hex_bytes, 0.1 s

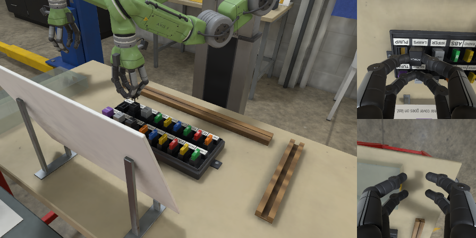R -422 414 1018, 0 100 0, 39 0 92, 32, tips 18 -24 146, 18 24 146, -18 24 146, -18 -24 146. L -129 420 699, 2 100 0, 84 -1 -54, 14, tips 19 13 145, 18 -17 145, -18 -5 145, -18 4 145. Base. Camera 530, 2 59 80, 100 -4 0

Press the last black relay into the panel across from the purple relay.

8047FF803800800800BDA8008008008008008008008008008008008007DF78D839800800800FFF800800800800800800800800800800800800800800800
